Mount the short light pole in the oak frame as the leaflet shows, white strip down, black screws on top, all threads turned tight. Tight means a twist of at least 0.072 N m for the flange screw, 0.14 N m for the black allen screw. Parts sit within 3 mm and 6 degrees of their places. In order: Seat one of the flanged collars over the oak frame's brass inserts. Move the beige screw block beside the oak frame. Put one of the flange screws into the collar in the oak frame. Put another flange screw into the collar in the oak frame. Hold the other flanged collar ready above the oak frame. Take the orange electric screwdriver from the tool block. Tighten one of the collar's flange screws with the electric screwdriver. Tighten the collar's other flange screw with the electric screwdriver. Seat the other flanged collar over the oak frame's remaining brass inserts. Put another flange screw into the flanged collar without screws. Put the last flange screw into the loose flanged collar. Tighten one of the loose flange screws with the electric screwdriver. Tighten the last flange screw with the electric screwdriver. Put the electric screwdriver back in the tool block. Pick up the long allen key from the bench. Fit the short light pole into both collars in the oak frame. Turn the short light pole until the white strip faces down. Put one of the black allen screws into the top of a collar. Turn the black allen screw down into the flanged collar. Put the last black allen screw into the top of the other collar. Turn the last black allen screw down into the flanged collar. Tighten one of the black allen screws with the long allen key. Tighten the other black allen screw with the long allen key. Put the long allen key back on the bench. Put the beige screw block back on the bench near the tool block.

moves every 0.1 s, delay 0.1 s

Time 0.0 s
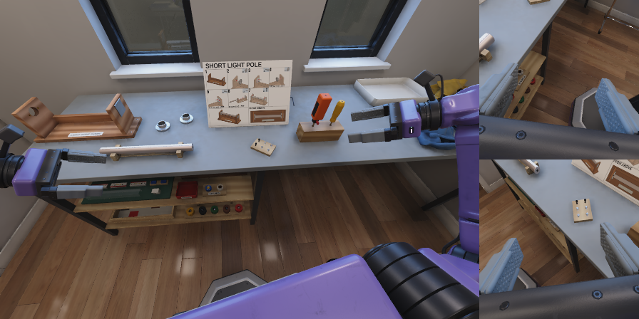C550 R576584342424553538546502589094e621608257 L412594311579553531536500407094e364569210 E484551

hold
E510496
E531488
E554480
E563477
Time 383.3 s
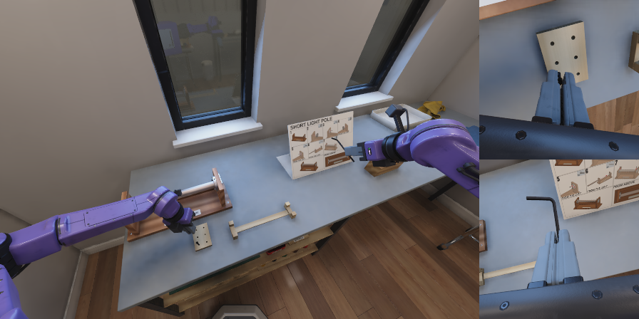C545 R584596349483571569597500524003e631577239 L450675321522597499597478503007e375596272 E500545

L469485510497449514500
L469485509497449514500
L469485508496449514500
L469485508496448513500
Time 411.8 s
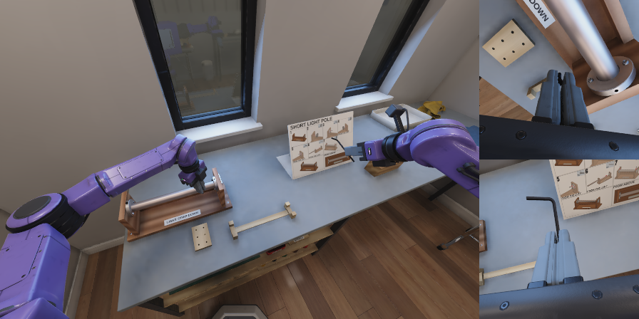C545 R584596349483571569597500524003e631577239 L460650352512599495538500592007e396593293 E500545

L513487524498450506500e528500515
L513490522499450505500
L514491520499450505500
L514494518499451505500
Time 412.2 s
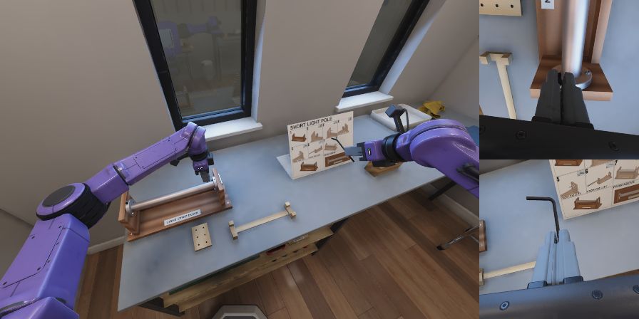C545 R584597349483571569597500524003e631577239 L465645362506600498474503596007e406592299 E500545

L514496515500454504500
L512501511500462503500
L509505508501471502500
L505508504500483501500
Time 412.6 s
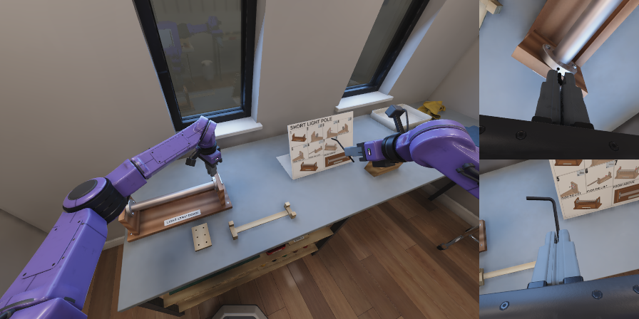C545 R584597349483571569597500524003e631577239 L470643367501600500424501565007e416592303 E500545

L502508502
L500505500500498500500
hold
hold
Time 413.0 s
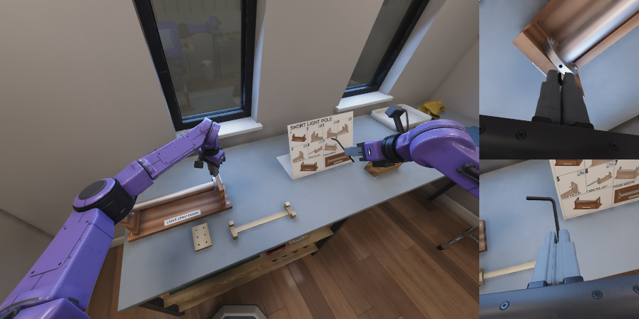C545 R584597349483571569597500524003e631577239 L472646369500600500415500553007e419593303 E500545

L500500500
hold
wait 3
L499501499
L498502498499500499500
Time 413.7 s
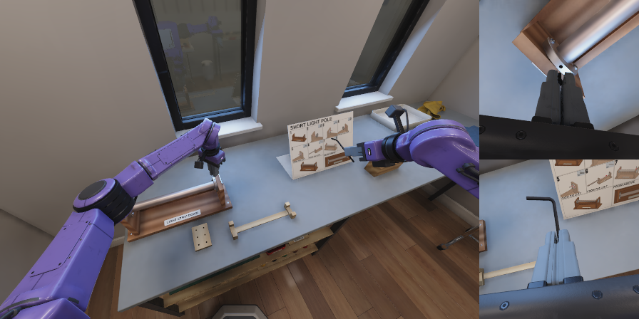C545 R584597349483571569597500524003e631577239 L472646369500600500415500553007e419594303 E500545

L497503497498500499500
L497503497497500499500
L498504497
L499505498
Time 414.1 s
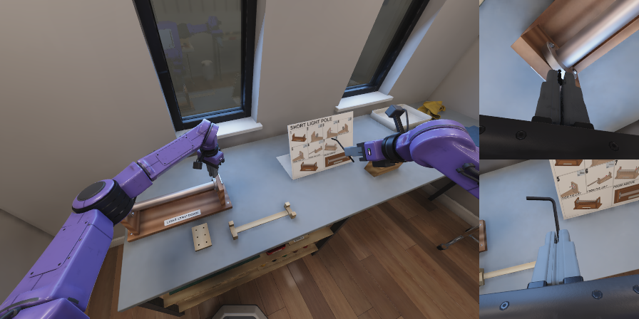C545 R584597349483571569597500524003e631577239 L471647368501600497415502553007e419594303 E500545

L500506499
L500506500
L500506500
L500505500
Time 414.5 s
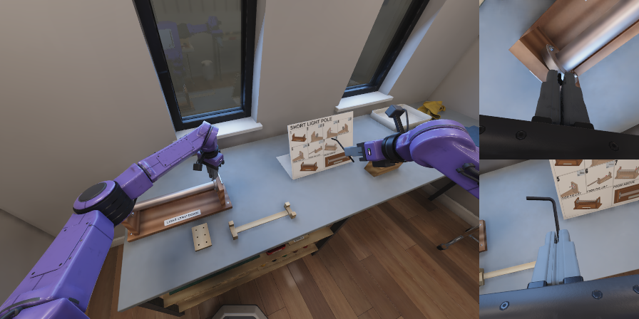C545 R584597349483571569597500524003e631577239 L470649367501600497415503553007e419595303 E500545

L500505500
L500505500
L500506500
L500506500
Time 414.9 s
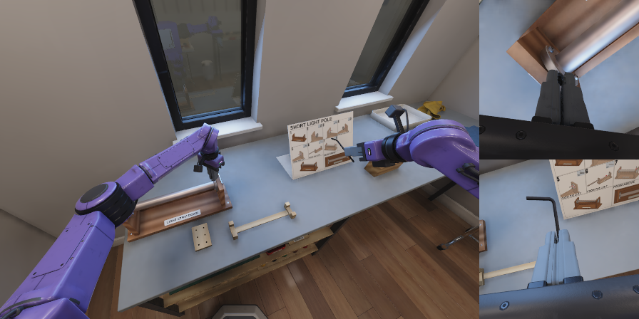C545 R584597349483571569597500524003e631577239 L471651367501600497415503553007e419596302 E500545

L499505500
L499504500
hold
hold
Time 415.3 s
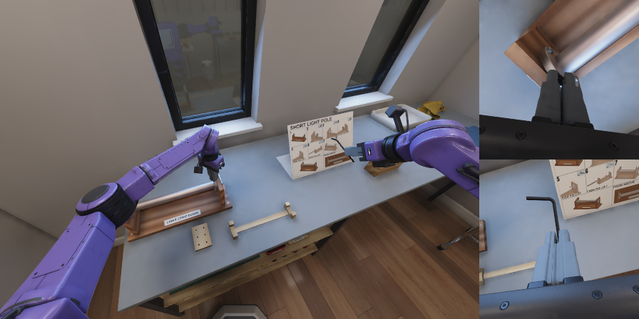C545 R584597349483571569597500524003e631577239 L471653368501600497415502553007e419597303 E500545

L500500500
hold
hold
hold
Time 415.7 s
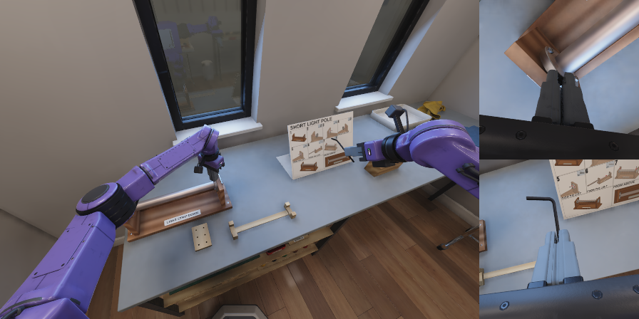C545 R584597349483571569597500524003e631577239 L471653368501600497415502553007e419597302 E500545

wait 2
L499500500502500500500
L499500500503504501500
L499500500503522501500
L499500500501543500500
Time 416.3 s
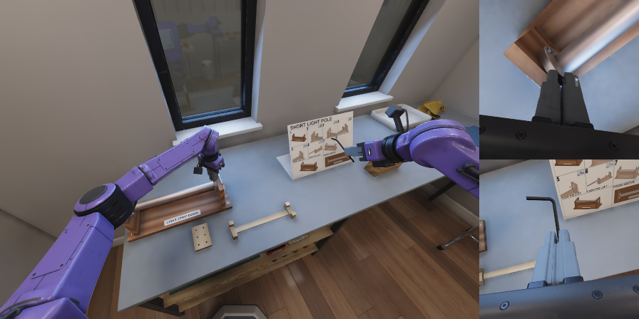C545 R584597349483571569597500524003e631577239 L470653368500600499417501556007e418597302 E500545

L499500500500556500500
L499500500500560500500
L499500500501561500500
L499500500500561500500
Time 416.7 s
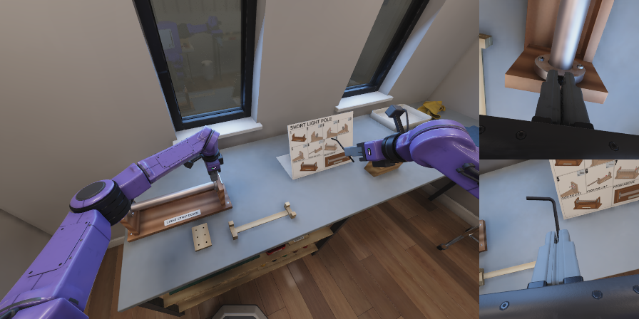C545 R584597349483571569597500524003e631577239 L470653368500600500474500596007e417594303 E500545

L499500500500561500500
L499500500500561500500
L499500500501561500500
L499500500501561500500
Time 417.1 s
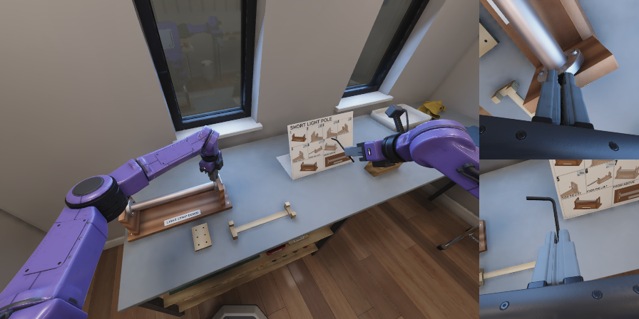C545 R584597349483571569597500524003e631577239 L470653367501600499551500586007e417590303 E500545

L499501500501560500500
L499501500500560500500
L499501500500561500500
L499501500500561500500e500496500
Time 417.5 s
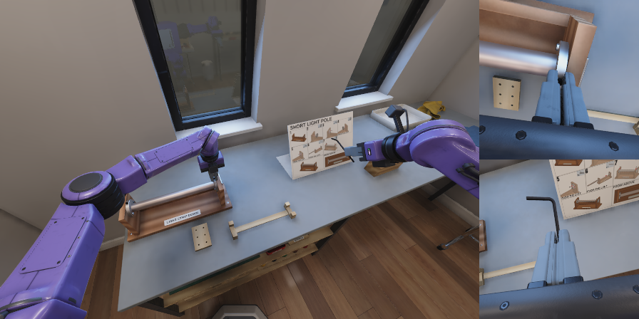C545 R584597349483571569597500524003e631577239 L470653368501600500597499525007e417587304 E500545

L499501500501561500500
L499501500501561500500
L500501500500561500500
L500501500500561500500
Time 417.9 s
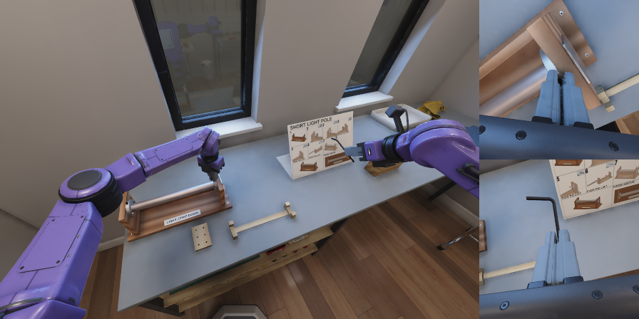C545 R584597349483571569597500524003e631577239 L470653368501600500585500448007e417585304 E500545

L500501500500561500500
L500501500500561500500
L500501500500561500500
L500501500500561500500
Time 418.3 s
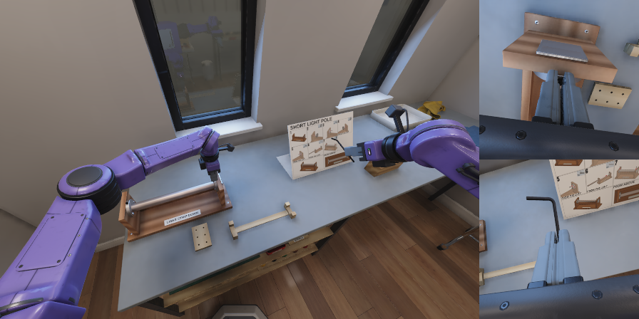C545 R584597349483571569597500524003e631577239 L470653368500600500523500403007e418582304 E500545

L500501500500561500500
L500501500500561500500
L500501500500561500500e500498499
L500501500500561500500
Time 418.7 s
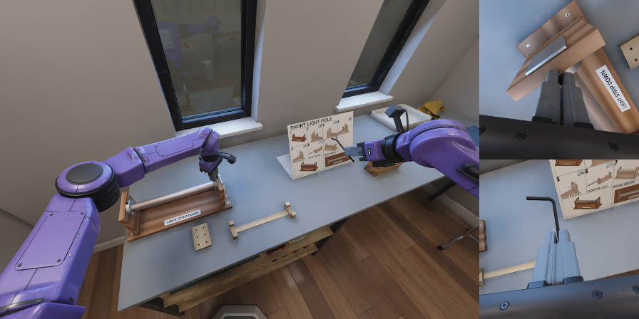C545 R584597349483571569597500524003e631577239 L470653368500600500447500416007e418580304 E500545

L500501500500561500500
L500501500500557500510
L500501500500539500508
L500500500500518500500
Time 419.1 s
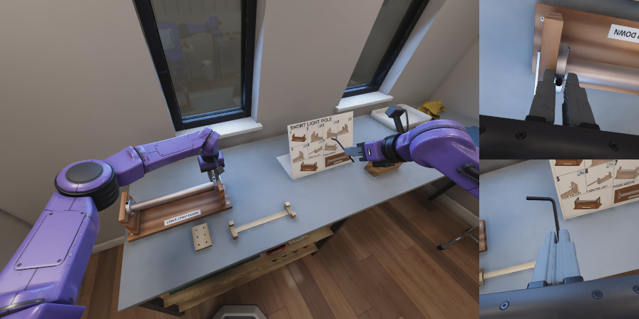C545 R584597349483571569597500524003e631577239 L470653368500600500403500475017e418579304 E500545

hold
L500499500500497500500
L500500500500477500500
L500500500500455500500
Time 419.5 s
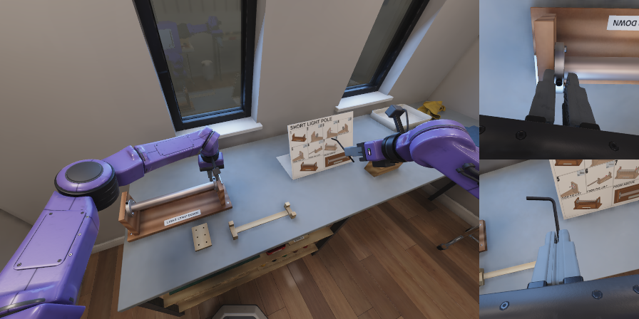C545 R584597349483571569597500524003e631577239 L470653368500600500402500481015e418579304 E500545

L500500500500441500500
L499500500500438500500
L499500500500437500500e498508499
L500500500500437500500
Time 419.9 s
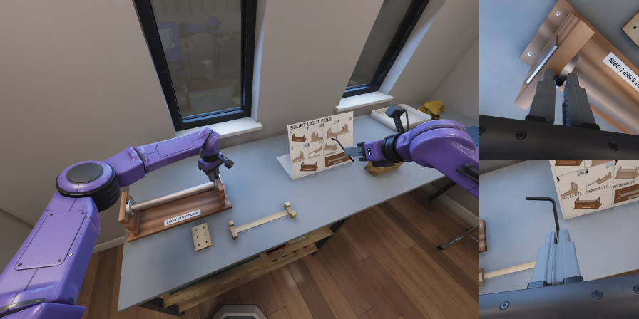C545 R584597349483571569597500524003e631577239 L470653368500600500440500420015e418580304 E500545

L500500500500437500500
L500500500500437500500
L500500500500437500500
L500500500500437500500
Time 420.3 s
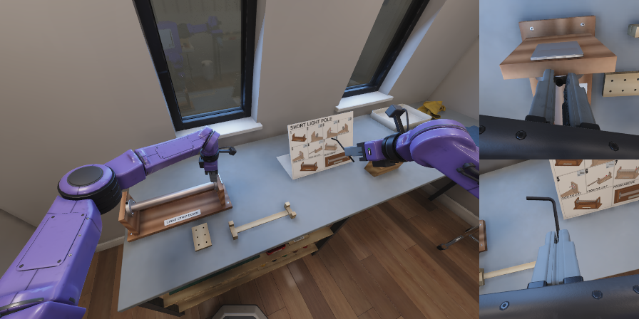C545 R584597349483571569597500524003e631577239 L470653368500600500519500402015e418582304 E500545

L499500499500437500500
L500500499500436500500
L500500500500437500500
L500500500500437500500e499509499
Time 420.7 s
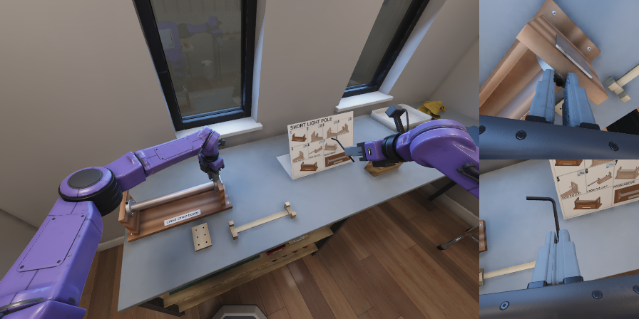C545 R584597349483571569597500524003e631577239 L470653367500600500585500447015e417584304 E500545

L500500500500437500500
L500500500500437500500
L500500500500437500500
L499500500500437500500
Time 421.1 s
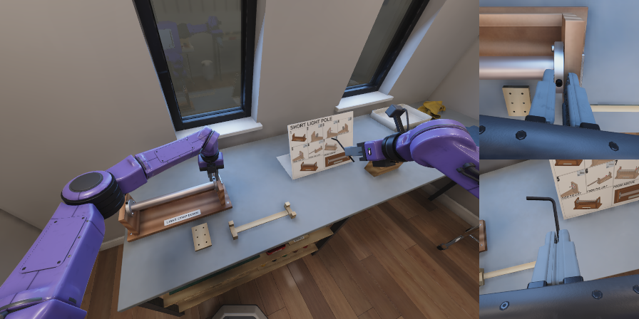C545 R584597349483571569597500524003e631577239 L471653367501600500597500526015e417587303 E500545

L500500500500437500500
L500500499499437500500
L500500499499437500500e501509499
L500500500500437500500
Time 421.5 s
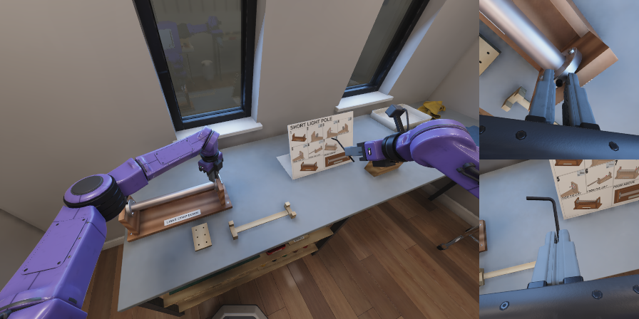C545 R584596349483571569597500524003e631577239 L470653367501600500547500588015e417590303 E500545

L500500500500437501500
L500500500500437500500
L500500500500437500500
L500500500500437500500
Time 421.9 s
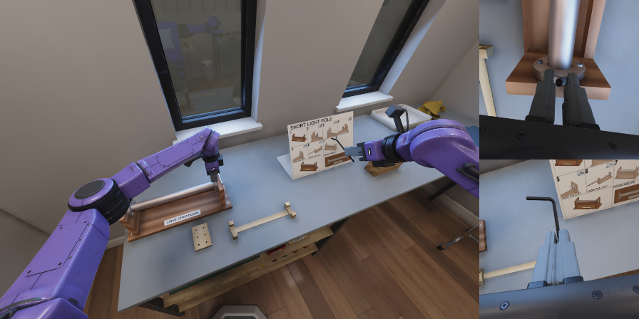C545 R584597349483571569597500524003e631577239 L470653368500600500467500594015e417593303 E500545

L500500500499437500500e503513497
L500500500499441500500
L499500500500460500500
L500500500500481500500
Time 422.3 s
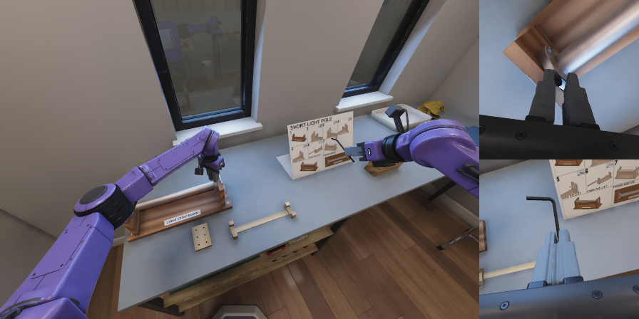C545 R584597349483571569597500524003e631577239 L470653368500600500410501543015e418597302 E500545

hold
L500500499500500500485
hold
hold
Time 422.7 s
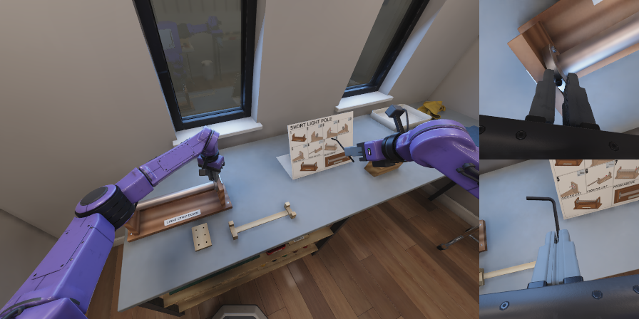C545 R584597349483571569597500524003e631577239 L470653367500600500406500535008e418598302 E500545

hold
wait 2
L500500500500523500500
L500500500500545500500
L500500500500560500500
